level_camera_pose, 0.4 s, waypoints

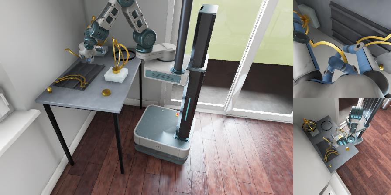R -401 530 1105, -41 72 56, -70 15 -70, 84, tips 0 -126 136, 16 0 157, 0 -23 99, -15 0 157. Base. Camera 1457, 1 62 78, 100 -2 0
R400632526459572556430515430084t500500500i500500500m500500500r500500500 B500500500

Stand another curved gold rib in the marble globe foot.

R407627525464564568407471478084i488500494m500500501r513500493
